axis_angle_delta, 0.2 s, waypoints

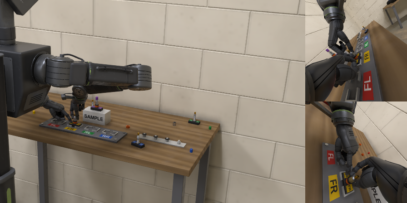R 402 -58 915, 0 -1 -100, 74 67 0, 0, tips 4 32 105, 23 48 105, 5 38 59, -8 34 52, -18 34 47. L 390 16 877, 9 -20 -97, -42 88 -22, 0, tips 27 -65 79, 24 -93 102, 5 -34 54, -9 -32 49, -19 -31 46. Base. Camera -1048 -973 1567, 89 33 -31, 37 -93 5

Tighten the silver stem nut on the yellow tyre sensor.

right position: 0.0 0.0 0.0; thumb: 1.0 0.9 -0.2; index: -0.5 -1.1 -0.4; middle: 0.0 0.0 -0.1; ring: 0.0 0.0 -0.1; little: 0.0 0.0 0.0
left position: 0.0 0.1 -0.3; rotation: 0.95 0.30 0.06 0.9; thumb: 0.0 0.0 0.0; index: -0.1 0.7 0.2; middle: 0.0 0.1 0.0; ring: 0.0 0.0 0.0; little: 0.0 0.0 0.0
base: 0.0 0.0 0.0
